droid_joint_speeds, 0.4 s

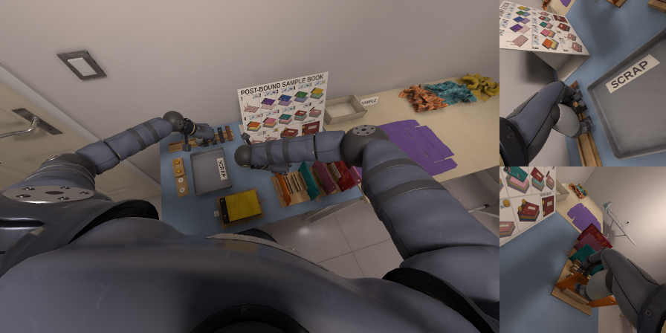R joints 70 -4 -117 82 57 -109 156, 436 -33 106, 1 -21 -98, 48 -86 19, 17, tips 15 31 124, 23 62 125, 6 63 125, -9 40 66, -21 39 59. L joints 27 54 -48 87 69 -46 -41, 512 323 68, 7 20 -98, -56 82 13, 19, tips 15 -23 124, 16 -71 125, 7 -43 74, -10 -40 66, -21 -39 60. Torso joints 844. Base. Head 13 63. Camera 112 15 735, 44 10 -89, 23 -97 0

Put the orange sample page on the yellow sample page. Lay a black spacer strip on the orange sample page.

[0.00, 0.00, 0.00, 0.01, 0.00, 0.00, 0.00, 0.83, 0.000, 0.000, 0.000, 0.000, 0.000, 0.000, 0.000, 0.000, 0.000, 0.000, 0.000, 0.000, 0.000, 0.000, 0.000, 0.22, -0.35, 0.23, -1.08, 0.92, -0.15, -1.49, 0.80, 0.000, 0.000, 0.000, 0.000, 0.000, 0.000, 0.000, 0.000, 0.000, 0.000, 0.000, 0.000, 0.000, 0.000, 0.000, 0.000, 0.000, 0.000, 0.000, 0.00, 0.00]
